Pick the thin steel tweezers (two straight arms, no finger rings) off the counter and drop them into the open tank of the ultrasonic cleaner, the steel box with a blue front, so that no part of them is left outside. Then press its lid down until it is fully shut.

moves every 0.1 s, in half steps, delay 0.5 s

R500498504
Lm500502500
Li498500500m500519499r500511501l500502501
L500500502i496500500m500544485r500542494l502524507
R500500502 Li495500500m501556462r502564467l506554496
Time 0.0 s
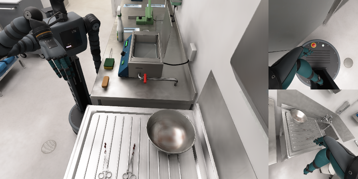C546 R425610389500600500567500425096t515488623i521606624m504606625r487607622l472604602e351597402 L406796503426566490435432534096t515512623i521394624m504394625r487393622l472395602e420686540

Li496500500m502542456r503552448l507562468
Lm502519468r502525456l504539454
Ll502513465
Lm500501493r500500495l501500486
Lm500500495r500499495l501500495
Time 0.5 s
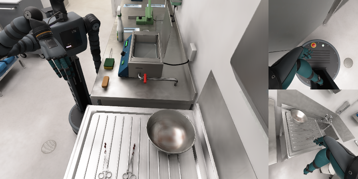C546 R425610389500600500567500426096t515488623i521606624m504606625r487607622l472604602e351597402 L406795503426566490435432534081t515512623i517394624m504438610r488436614l474422609e420686540

R498494504 L500496502l500499496
R498484504e500486500 L500486502e500486500
R500470504e500470500 L500472502e502470494
R500458502e502460500 L500458500e500458500
R500448502e504454500 L500448500e494454514
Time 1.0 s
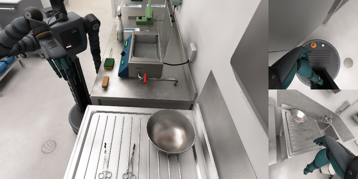C546 R425610389500600500567500426096t515488623i521606624m504606625r487607622l472604602e351597402 L406796503426566490435432534072t515512623i515394624m506457576r490460570l479462563e420686540

R500450504e504456502 L498450502e494456514
R500458504e502460500 L500458500e498460504
R500462502e502462500 L500462502e500462498
R500462502e502462500 L500462500e502462498
R500462504e500462500 L498462500e502462498
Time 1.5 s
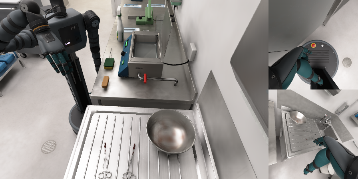C546 R425601389500600500567500426096t515488623i521606624m504606625r487607622l472604602e352588402 L406786503426566490435432534072t515512623i515394624m506456574r490460566l478461560e419678542

R500460504e500462500 L500462500e502460498
R500458504e502460500 L500460502e500460500
R500460502e502462500 L500460502e500460500
R500464502e500464498 L500464502e502462494
R500474502e496468498 L500476500e510468478
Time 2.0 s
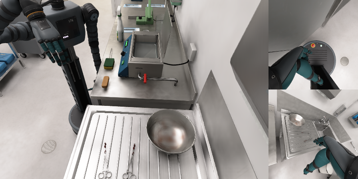C546 R425590389500600500567500426096t515488623i521606624m504606625r487607622l472604602e352577402 L406775503426566490435432534072t515512623i515394624m506456574r490460566l478461560e418667543

R500488504 L500490500e510482482
hold
hold
hold
hold
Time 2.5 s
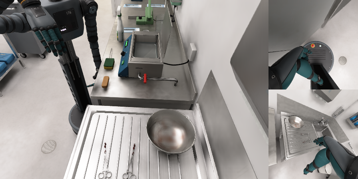C546 R425580389500600500567500426096t515488623i521606624m504606625r487607622l472604602e352566402 L406765503426566490435432534072t515512623i515394624m506456574r490460566l478461560e419656541

L496480484494502498500t500498501i500507502
L495458464486504494500t500493502i500513502
L495444450482506490500t500488501i500516498
L493434438478508490500t500487501i500512495
L491428432474508489500t500490500i500510488
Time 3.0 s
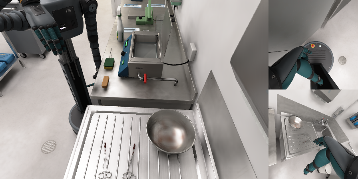C546 R425580389500600500567500425096t515488623i521606624m504606625r487607622l472604602e351566402 L406765503426566490435432534072t515512623i515394624m506456574r490460566l478461560e420656540

L490426430472508487500i500511485
L488422430472510487500t500499497i501511488
L487422432472510487500t500495493i501509494
L485422434470510487500t501490485i501502498
L485420436468510489500t501489484i501503500
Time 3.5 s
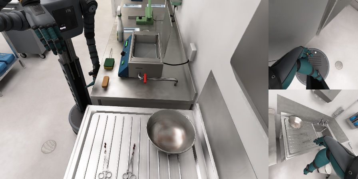C546 R425580389500600500567500425096t515488623i521606624m504606625r487607622l472604602e351566402 L405750488431570483432445549046t515497626i515415620m506456574r490460566l478461560e410652549

L485420438468510489500t500490488i500502500
L487420440468510487500t500495497i500501500
L485420444468512487500t499497500i500506498m500500499r500500499l501500499
L487422448468512489500t500499499i500501500m500500501
L489424452466512491500i500500499m500500501
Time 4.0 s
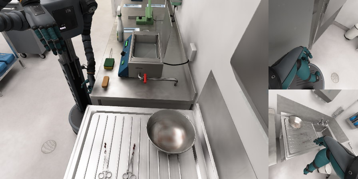C546 R425580389500600500567500426096t515488623i521606624m504606625r487607622l472604602e351566402 L402728468438572470432470567030t516486612i517426608m506456574r490460566l478461560e404648552

L489424456468514489500t501492496i501505498m500500498r500500498l500500498
L489426460468516489500t501498499i500499500m500500499r500500501l500500501
L491428464468516489500t500497500i500503500m500500499r500500499l500500499
L495430470470516491500t500501501i499496502m500500501r500500501l500500501
L497430474470518491500m500500501
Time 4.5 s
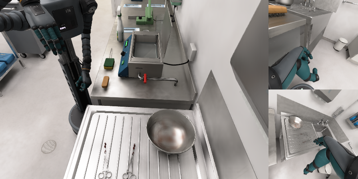C546 R425580389500600500567500425096t515488623i521606624m504606625r487607622l472604602e351566402 L399706451442568455438500579022t516481607i517430607m506457575r490460566l479461559e407649554

L498434478472520491500r500500501
L500436484474522491500
L504438490474524491500
L506444496474524489500
L510448502476526489500
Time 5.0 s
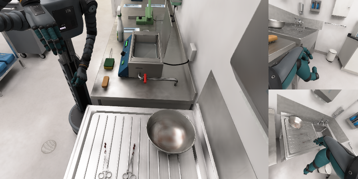C546 R425580389500600500567500426096t515488623i521606624m504606625r487607622l472604602e351566402 L397685441441559446453529583019t516477606i517430608m506457574r490460565l479461559e420652552

L512450506480528490500
L516454512482528490500
L518458518482530492500
L522464522484530490500
L523468527486532488500
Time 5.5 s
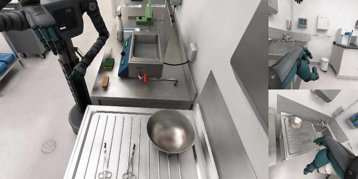C546 R425580389500600500567500426096t515488623i521606624m504606625r487607622l472604602e351566402 L398669438434553447476553581019t516477606i517429608m506457574r490460566l478461559e448652545

L523470533488532488500
L527476537490532488500
L527480541492534488500
L529484545494534486500
L529488549494534484500
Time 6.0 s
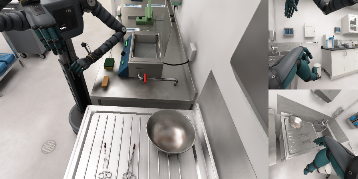C546 R425580389500600500567500426096t515488623i521606624m504606625r487607622l472604602e351566402 L403658443426553458505566575019t516477606i517429608m506457574r490460566l478461559e480632530

L531492551496534484500
L533496555498536484500e512438494
L533500559498536484500e508454506
L535506561498534484500e504470512
L537508563500534482500e504474520
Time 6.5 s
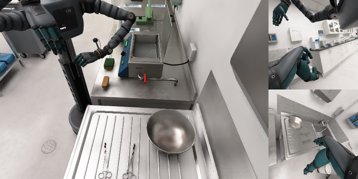C546 R425580389500600500567500426096t515488623i521606624m504606625r487607622l472604602e351566402 L411653455424560477535569564019t516477606i517429608m506457574r490460566l478461559e492607522

L537512565500532482500e502480520
L533514563500530482500e500490522
L529514555502526484500e500494520
L523512545502520486500e498502516
L511508524500512492500
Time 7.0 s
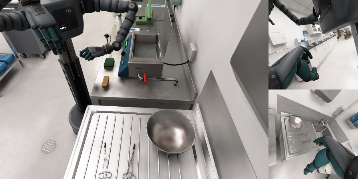C546 R425580389500600500567500425096t515488623i521606624m504606625r487607622l472604602e351566402 L422654472430571499562562548019t516477606i517429608m506457574r490460566l478461559e494595526

L502504508
hold
hold
hold
hold
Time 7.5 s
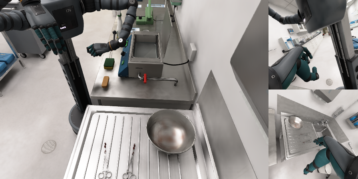C546 R425580389500600500567500426096t515488623i521606624m504606625r487607622l472604602e351565402 L430657485440579513578553534019t516477606i517429608m506457574r490460566l478461559e494593533

L496498502
hold
hold
L498500502
hold
hold
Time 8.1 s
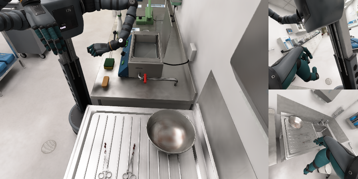C546 R425580389500600500567500425096t515488623i521606624m504606625r487607622l472604602e351566402 L429657485441579513578553534019t516477606i517429608m506457574r490460566l478461559e494593532

L508506520500504494500
L517514540500508488500e495506530
L527522559500512484500e491514556
L534526573500514480500e487510566
L538528579501514476500e480506570
L538528581501516474500e477506566
L538530581503516474500e477498558
L536530581503516474500
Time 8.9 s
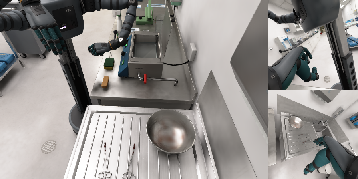C546 R425580389500600500567500426096t515488623i521606624m504606625r487607622l472604602e351566402 L432660491446583516582548531019t516477606i517429608m506457574r490460566l478461559e493595540

L536532579503518472500
L532534575501518472500
L525536563501518474500
L517538546503516476500
R496500500 L509534526502512480500
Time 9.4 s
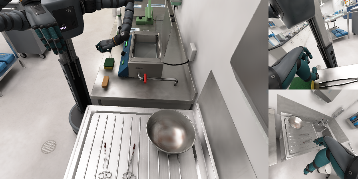C546 R425580389500600500567500426096t515488623i521606624m504606625r487607622l472604602e351566402 L444668513469592522594527519019t516477606i517429608m506457574r490460566l478461559e486595558

L502524512500508486500
L498512504
hold
hold
hold
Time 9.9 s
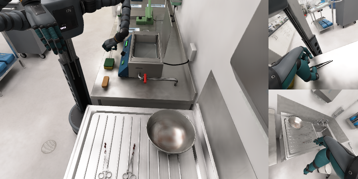C546 R425580389500600500567500426096t515488623i521606624m504606625r487607622l472604602e351566402 L453678530496596526600504504019t516477606i517429608m506457574r490460566l478461559e482594566

L498502500
L498504498
L498506498
L498508498
L498510500
L498510500
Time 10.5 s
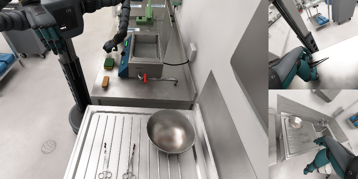C546 R425580389500600500567500426096t515488623i521606624m504606625r487607622l472604602e351566402 L453681531500597526600499501019t516477606i517429608m506457574r490460566l478461559e482595565

L498510500498500498500
L498510502
L498510502500500500500
L498510500e502508494
L498500500e502502498
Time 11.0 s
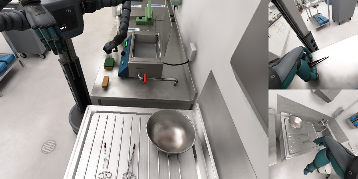C546 R425580389500600500567500425096t515488623i521606624m504606625r487607622l472604602e351566402 L453683530500596526600499501019t516477606i517429608m506457574r490460566l478461559e483595563

Li500499501
hold
Li500499500
hold
hold
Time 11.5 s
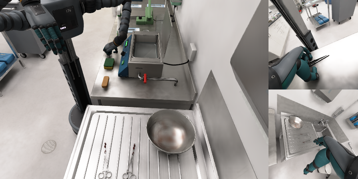C546 R425580389500600500567500426096t515488623i521606624m504606625r487607622l472604602e351566402 L453685530501597526600499501019t517477606i517430607m506457574r490460566l478461559e484596562

L498502502i499499501
hold
L498504502t500501501i499498501
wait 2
Lt501495501i501504501
Lt501495500
Li501505500
Li500505500
Li500505500
Lt500498501
Lt500497501i500504501
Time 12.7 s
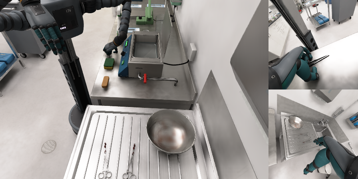C546 R425580389500600500567500426096t515488623i521606624m504606625r487607622l472604602e351566402 L453685530501597526600499501016t517475606i518432608m506457574r490460566l478461559e484596562

Lt500496501i501504501
Lt500496500i501504500
Lt500496500i501505500
Lt499496500i500505500
Lt499500500i499500500
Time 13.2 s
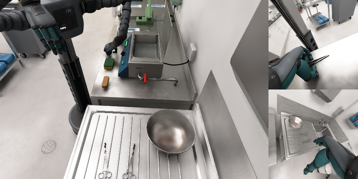C546 R425580389500600500567500425096t515488623i521606624m504606625r487607622l472604602e351566402 L453685530501597526600499501010t518472606i518437607m506457574r490460566l478461559e484596562

Lt500497498i500503498m500500499r500500499l500500499
L500504500t501493496i502507496m500500497r500500497l501500497
Lt501490495i502510494
Li502510495m500500497r500500497
L498498502t500490495i501512494m500500497r500500497l501500498
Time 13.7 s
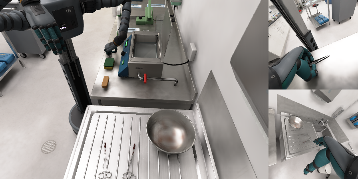C546 R425580389500600500567500426096t515488623i521606624m504606625r487607622l472604602e351566402 L453685530501597526600499501004t518468606i518442608m506457574r490460566l478461559e484596562

L498490502m500500497l501500498
L498476502t500491496i502511495m500500497r500500497l500500498
L498462506t500495497i502507496m500500497r500500497l500500498
L496448508t499496498i501506497m500500497l500500498
L496436510t500496498m500500497r500499498l500499498
